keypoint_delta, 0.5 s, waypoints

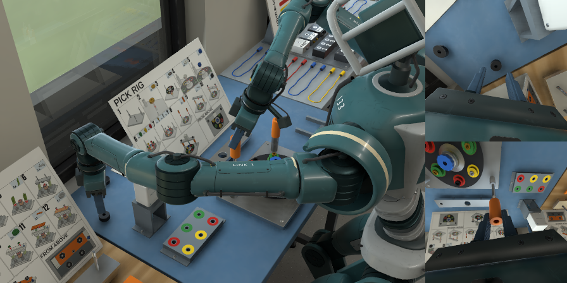R 50 767 949, -32 94 11, -32 0 -95, 24. L -298 912 878, 0 100 0, 20 0 -98, 44. Base. Camera 1780, -1 63 78, 100 1 0

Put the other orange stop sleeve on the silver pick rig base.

R500540500496500488504500511 L500500500 B500500500
